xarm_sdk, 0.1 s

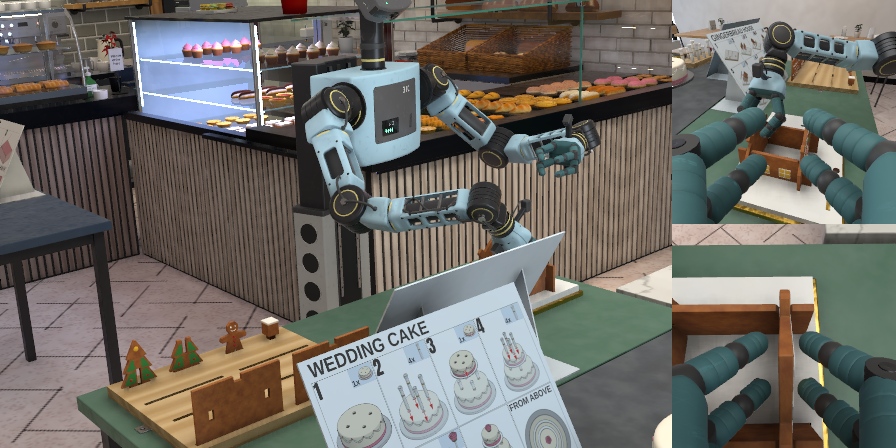R 569 -179 79, 18 62 -76, 96 -27 1, 19, tips 19 -18 131, 19 18 131, -19 18 131, -19 -17 131. L 513 60 246, 0 -99 -15, -100 -1 1, 23, tips 18 20 131, 19 -20 131, -19 -20 131, -19 20 131. Base. Camera 1362 -1930 736, -58 77 -28, 81 59 -5
right.set_servo_cartesian([569.1, -178.7, 78.8, 179.3, -40.2, 74.8])
right.set_gripper_position(147)
right.move_thumb(18.6, -17.8, 131.2)
right.move_index(18.6, 17.7, 131.4)
right.move_middle(-18.6, 17.6, 131.2)
right.move_ring(-18.6, -17.3, 131.1)
left.set_servo_cartesian([513.0, 60.4, 245.9, 178.0, -81.6, -87.7])
left.set_gripper_position(178)
left.move_thumb(18.3, 19.9, 131.0)
left.move_index(18.6, -19.7, 131.3)
left.move_middle(-18.6, -20.1, 131.1)
left.move_ring(-18.6, 19.8, 131.1)
base.move(0.0, 0.0, 0.0)

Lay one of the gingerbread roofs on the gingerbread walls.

right.set_servo_cartesian([567.9, -183.3, 90.1, 179.3, -40.2, 74.8])
right.set_gripper_position(180)
right.move_thumb(18.6, -20.0, 131.2)
right.move_index(18.6, 20.0, 131.4)
right.move_middle(-18.6, 19.7, 131.2)
right.move_ring(-18.6, -20.2, 131.1)
left.set_servo_cartesian([513.1, 60.5, 245.8, 177.9, -81.5, -87.6])
left.set_gripper_position(179)
left.move_thumb(18.3, 20.0, 131.0)
left.move_index(18.6, -20.1, 131.2)
left.move_middle(-18.6, -20.2, 131.0)
left.move_ring(-18.6, 19.8, 131.0)
base.move(0.0, -0.1, 0.0)
